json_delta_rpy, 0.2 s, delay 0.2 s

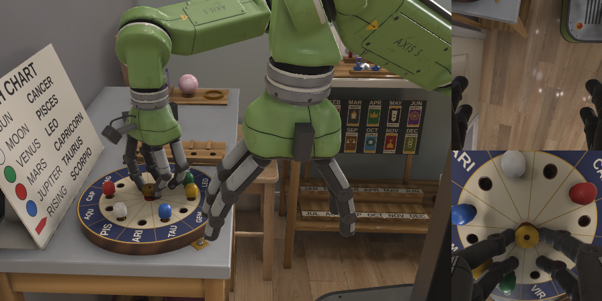R 592 21 45, 0 0 -100, 66 -75 0, 22, tips 18 -19 147, 18 20 148, -18 18 146, -18 -18 147. L 453 312 172, 5 -6 -100, -100 2 -6, 126, tips 18 74 147, 18 -74 147, -18 -74 147, -18 74 147. Camera 563 709 474, -12 -87 -47, -99 13 0

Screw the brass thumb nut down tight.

{"right": {"thumb": {"thumb_x": 1.0, "thumb_y": -1.0, "thumb_z": 0.5}, "middle": {"middle_x": 0.0, "middle_y": -2.9, "middle_z": 0.0}, "ring": {"ring_x": 0.0, "ring_y": 2.9, "ring_z": 0.0}}}
